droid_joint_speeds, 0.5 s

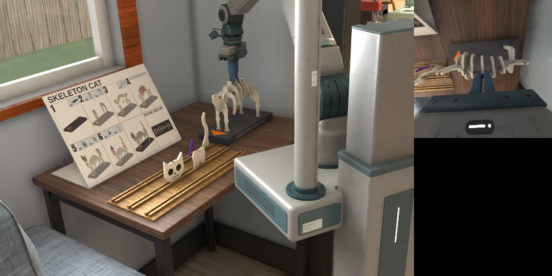R joints 8 34 11 89 -7 57 -25, 617 5 956, 1 1 -100, 51 -86 0, 5. Torso joints 489. Base. Camera -898 685 1430, 86 -32 -39, -37 -93 -7

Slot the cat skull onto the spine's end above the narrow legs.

[0.00, -0.01, 0.00, 0.00, 0.00, 0.01, 0.00, 0.82, 0.000, 0.000, 0.000, 0.000]
